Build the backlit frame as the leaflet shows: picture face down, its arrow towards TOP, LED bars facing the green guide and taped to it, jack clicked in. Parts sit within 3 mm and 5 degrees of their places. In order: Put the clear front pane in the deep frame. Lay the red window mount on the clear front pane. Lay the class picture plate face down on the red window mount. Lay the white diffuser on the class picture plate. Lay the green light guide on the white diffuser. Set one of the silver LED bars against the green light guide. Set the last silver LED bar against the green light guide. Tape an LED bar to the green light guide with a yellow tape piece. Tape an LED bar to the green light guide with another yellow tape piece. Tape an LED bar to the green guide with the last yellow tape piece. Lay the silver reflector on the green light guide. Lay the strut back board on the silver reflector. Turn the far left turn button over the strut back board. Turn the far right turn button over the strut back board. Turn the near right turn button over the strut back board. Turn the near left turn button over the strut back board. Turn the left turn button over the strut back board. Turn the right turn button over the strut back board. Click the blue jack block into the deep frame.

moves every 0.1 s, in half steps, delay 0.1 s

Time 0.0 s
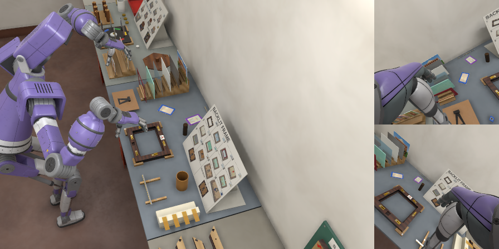C547 R449770493500600500588500548096t515488623i521606624m504606625r487607622e386772446 L424758599500600500412500453096t515512623i521394624m504394625r487393622e359726647

hold
R500502500 L500502500
Re496498498 Le500496502
R500502500e492494498 L500502500e498490502
Re488490498 Le498484504
Re486488499 Le498482504
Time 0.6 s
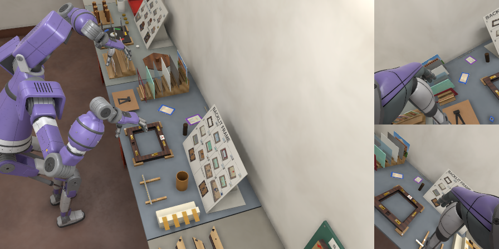C547 R449771493500600500588500547096t515488623i521606624m504606625r487607622e385771446 L424759599500600500412500453096t515512623i521394624m504394625r487393622e358724648

Re484484497 Le496480502
Re484484497 Le498482502
Re484482499 Le496478502
Re484482499 Le496476500
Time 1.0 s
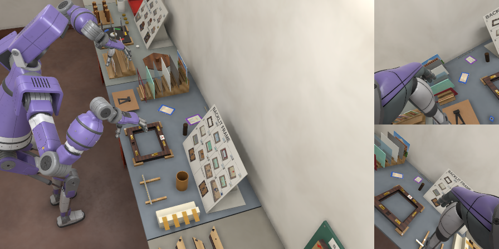C547 R449770493500600500588500548096t515488623i521606624m504606625r487607622e381767445 L424758599500600500412500453096t515512623i521394624m504394625r487393622e358719648

R500500500e488486498 L500502500e496482500
Re492490498 L500498500e496488500
Le498490498
hold
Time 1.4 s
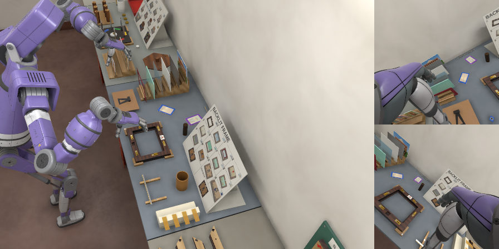C547 R449770493500600500588500547096t515488623i521606624m504606625r487607622e379765445 L424758599500600500412500453096t515512623i521394624m504394625r487393622e357716648

L500498500
hold
hold
B501499500
B503496498
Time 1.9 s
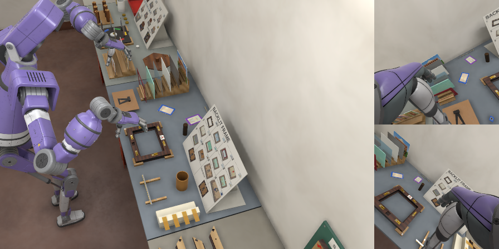C547 R449770493500600500588500547096t515488623i521606624m504606625r487607622e380765445 L424758599500600500412500453096t515512623i521394624m504394625r487393622e357716648

B506491496
B509485494
B513480492
B515476490
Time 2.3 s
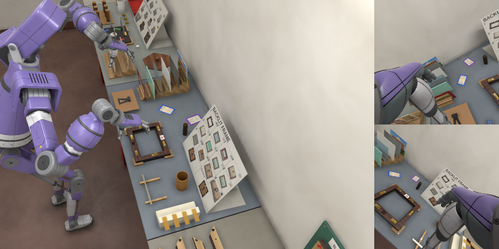C547 R454770487500600500589500546096t515488623i521606624m504606625r487607622e384765440 L431758593500600500411500454096t515512623i521394624m504394625r487393622e365716644

B517473489
B519470488
B521468487
B523465485
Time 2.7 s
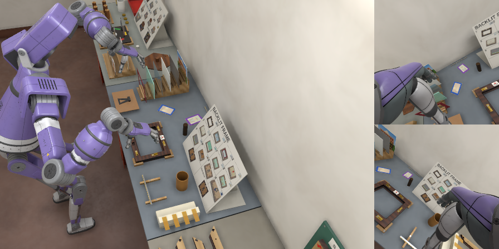C547 R465770474500600500590500543096t515488623i521606624m504606625r487607622e393765430 L446758582500600500410500457096t515512623i521394624m504394625r487393622e382716634

B523463484
B523462484
B524463485
B523464486
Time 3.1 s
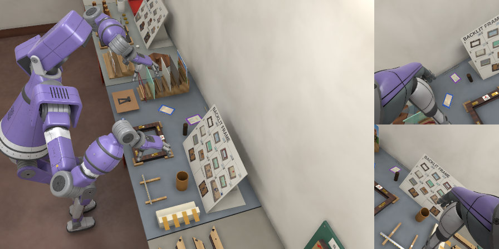C547 R478770457500600500592500538096t515488623i521606624m504606625r487607622e404765417 L464758565500600500408500462096t515512623i521394624m504394625r487393622e402716621

B523465486
B521467486
B519470487
B517473489
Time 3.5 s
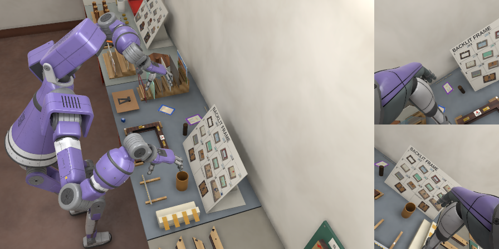C547 R490770442500600500594500534096t515488623i521606624m504606625r487607622e414765405 L480758550500600500406500466096t515512623i521394624m504394625r487393622e421716609

B514478491
B512481492
B510485494
B507490496
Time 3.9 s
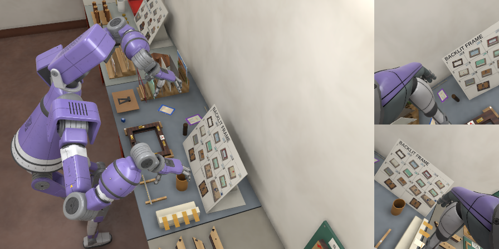C547 R496770432500600500595500532096t515488623i521606624m504606625r487607622e419765397 L489758541500600500405500468096t515512623i521394624m504394625r487393622e431716601

hold
hold
hold
hold
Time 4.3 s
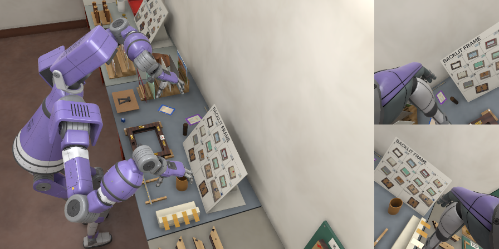C547 R496770432500600500595500532096t515488623i521606624m504606625r487607622e420765396 L490758541500600500405500468096t515512623i521394624m504394625r487393622e432716600

hold
hold
hold
hold
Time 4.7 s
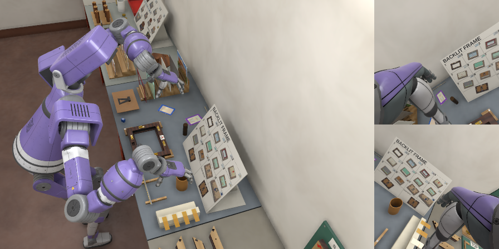C547 R497770432500600500595500532096t515488623i521606624m504606625r487607622e420765396 L490758540500600500405500468096t515512623i521394624m504394625r487393622e432716600

E512501
E538504
E570507
E594509
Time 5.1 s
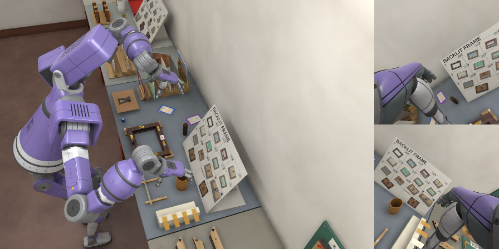C547 R497770431500600500595500532096t515488623i521606624m504606625r487607622e420765396 L490758540500600500405500468096t515512623i521394624m504394625r487393622e432716600

E599510
E583508
E553505
hold
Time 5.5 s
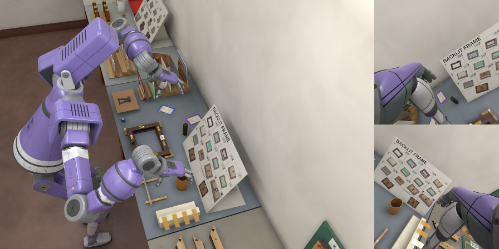C547 R497770432500600500595500532096t515488623i521606624m504606625r487607622e420765396 L490758540500600500405500468096t515512623i521394624m504394625r487393622e432716600

hold
hold
hold
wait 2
R493518533501486498500 L493510527499500497500t500497501i500503501m500503500r500503500
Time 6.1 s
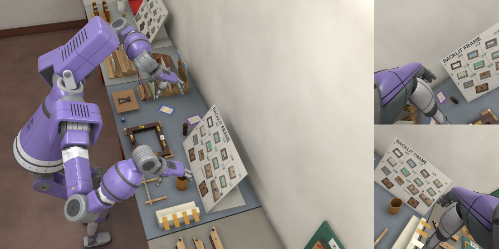C547 R497770432500600500595500532096t515488623i521606624m504606625r487607622e420765396 L490758540500600500405500468096t515512623i521394624m504394625r487393622e432716600

R486538565503470497500 L488520555496500494500t500492501i500508501m500509500r500509500
R482542578503466497500 L485524569496500494500t500488501i500511501m500512500r500512500
R483542576503466497500 L484524566496502494500t500488500i500512500m500512500r500512500
R483544575503466497500 L485522563496502494500t500489500i500511500m500512500r500512500
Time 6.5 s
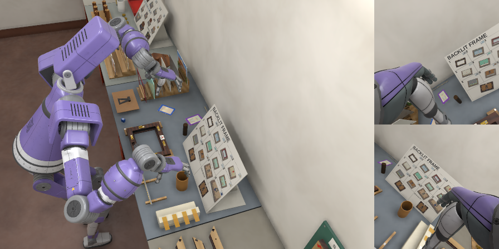C547 R494778445502600502586498551096t515488623i521606624m504606625r487607622e419768397 L487762552504600497405503468083t515502625i521405626m504404625r488404622e424722613

R485542575503466497500 L487522563495500496500t500488500i500511500m500512500r500512500e450524555
R485542575503466497500 L486524565495500496500t500487500i500512500m500512500r500512500e447520552
R483542575503466497500e507498498 L486526565496500494500t500488500i500511500m500512500r500512500e442524548
R483542575503466497500e520474498 L487524563496500494500t500489500i500512500m500512500r500512500
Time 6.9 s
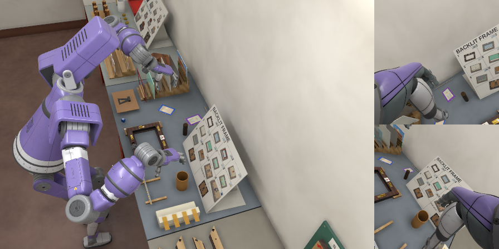C547 R490788462503600504570495571096t515488623i521606624m504606625r487607622e421767398 L484768566508599494405505469053t515487624i521419626m504419625r488419622e412727625

R485542575503466497500 L486522565496500494500t500491500i500512500m500512500r500512500
R484544577503466499500 L486524565497502495500t500491500i500506500m500507500r500505500
R486540573503468497500 L488524566497502495500t500492500i500506500m500505500r500505500
R492524542503482499500 L488524566497500497500t500497500m500503500r500503500
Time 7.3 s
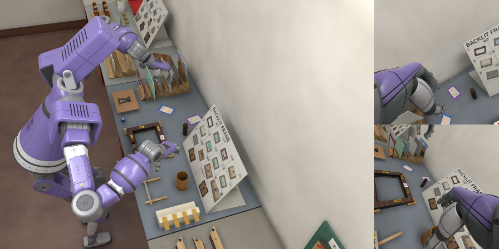C547 R487797479504600506549493587096t515488623i521606624m504606625r487607622e429753397 L482773580512599491405509470029t515476625i521431626m504432625r488431622e399734633

L486522565497500497500i500502500m500501500r500503500
R500500500 L485522563497500497500t500493498i500505499m500503499
L486522565497500497500t500498500i500501500m500501500
L486522565497500497500t500495499i500503499m500502500e443512512
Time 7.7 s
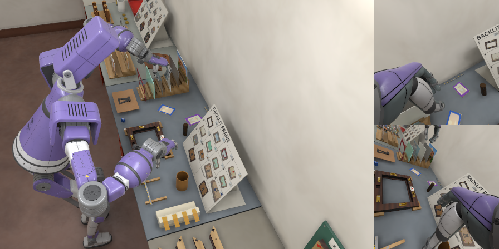C547 R486799482504600508545492589096t515488623i521606624m504606625r487607622e430750397 L479778594514598488405510469020t515470624i521436625m504435625r488434622e386739637

L486524565497500497500t500502501i500498500m500499500e444506509
Re500498500 L486522567
L486522567499500497500m500499500
L484526564499500497500
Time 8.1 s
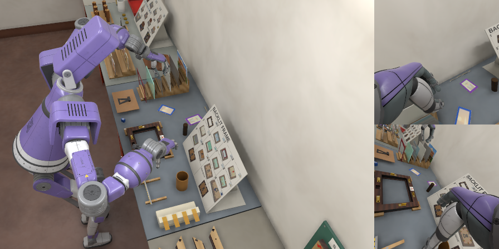C547 R486799482504600508545492589096t515488623i521606624m504606625r487607622e430750397 L476783609516598487405511469021t515471624i521435625m504434625r488434622e374741639

L484520564497500497500
L484522564497500497500
L487522563497500497500
L487522563497500495500
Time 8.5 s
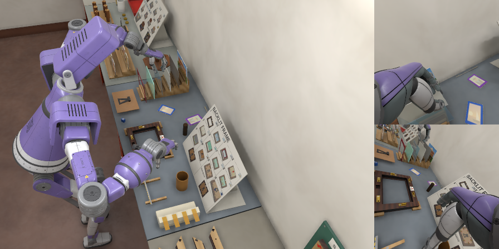C547 R486799482504600508545492589096t515488623i521606624m504606625r487607622e430750397 L473787621518597485406513469022t515471625i521435625m504434625r488434622e368743639

L485524563497500495500
L484526564496500494500
L487524557496500494500
L492514535
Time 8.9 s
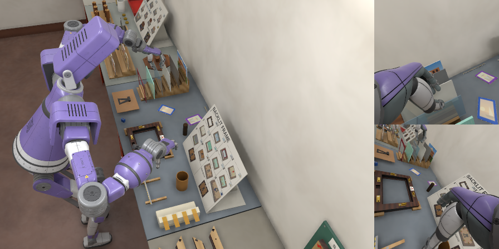C547 R486799482504600508545492589096t515488623i521606624m504606625r487607622e430750397 L470793636522596481406516469022t515471625i521435625m504434625r488434622e361744638

L496506511
hold
hold
L502526501498498499500t500497500i500502500m500502500r500503500
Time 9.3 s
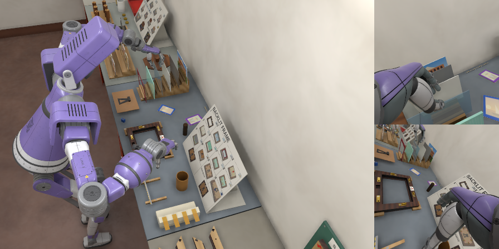C547 R486799482504600508545492589096t515488623i521606624m504606625r487607622e430750397 L469794639523595481406517469022t515471625i521435625m504434625r488434622e361744638

L502548501t500494500i500504500m500505500r500505500
L503546499i500504500r500505500
L503528499t500495500i500504500m500505500r500505500
R500500500 L502514501t500495500i500504500m500505500r500505500
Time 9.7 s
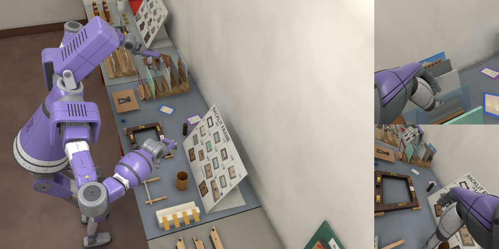C547 R486799482504600507545492589096t515488623i521606624m504606625r487607622e430750397 L470802639524595480407517468012t515466625i521438625m504439625r488439622e362746638

Lt500495500i500504500m500505500r500505500
Lt500495500i500505500m500505500r500505500
Lt500495500i500505500m500505500r500505500
Lt500496500i500505500m500505500r500505500
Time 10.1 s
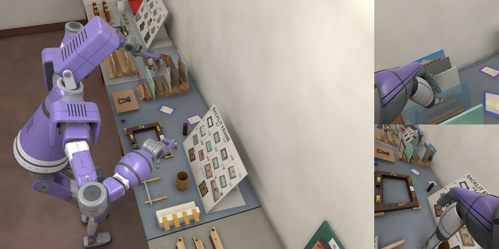C547 R486799482504600508545492589096t515488623i521606624m504606625r487607622e431750397 L470803639524595481407517468001t515461625i521444625m504445625r488445622e362746638

Lt500499500i500505500m500501500
Lt500493497i500502499m500501499r500502499
Lt501483494i499506497m500503498r500503499
L500500500t502475489i499509495m500506497r501504498
